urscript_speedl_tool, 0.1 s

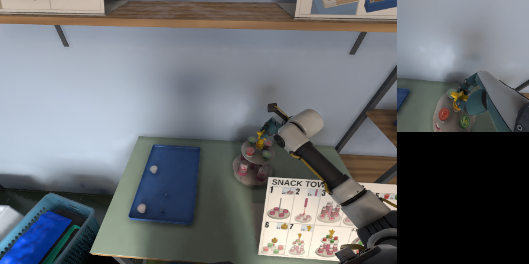R 265 538 551, -39 91 15, 38 1 93, 6, tips 16 34 124, 25 55 125, 6 56 124, -10 43 56, -22 42 51. Base. Head -20 43. Camera 782, 0 69 72, 100 0 0

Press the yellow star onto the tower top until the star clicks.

speedl(in_tool([0.020, 0.002, -0.049, 0.00, 0.00, 0.00]), a=5)
rq_move(255)
set_thumb([0.000, 0.000, 0.000])
set_index([0.000, 0.000, 0.000])
set_middle([0.000, 0.000, 0.000])
set_ring([0.000, 0.000, 0.000])
set_little([0.000, 0.000, 0.000])
set_base([0.000, 0.000, 0.00])
set_head([0.00, 0.00])
